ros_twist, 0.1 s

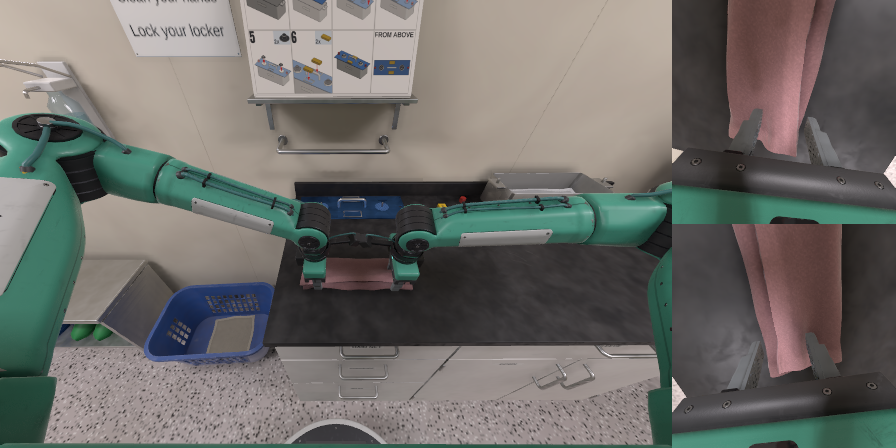R 493 -152 38, 16 0 -99, 99 0 16, 50. L 496 46 40, 16 -1 -99, -99 1 -16, 50. Base. Head 0 41. Camera 140 -1 537, 75 0 -66, 0 -100 0

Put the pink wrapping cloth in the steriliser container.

right_twist: {linear: {x: 0.002, y: -0.001, z: -0.059}, angular: {x: 0.00, y: 0.00, z: 0.00}}
right_gripper: {position: 0.050}
left_twist: {linear: {x: -0.003, y: 0.001, z: -0.057}, angular: {x: 0.00, y: 0.00, z: 0.00}}
left_gripper: {position: 0.050}
cmd_vel: {linear: {x: 0.000, y: 0.000}, angular: {z: 0.00}}
head: {pan: 0.00, tilt: 0.00}
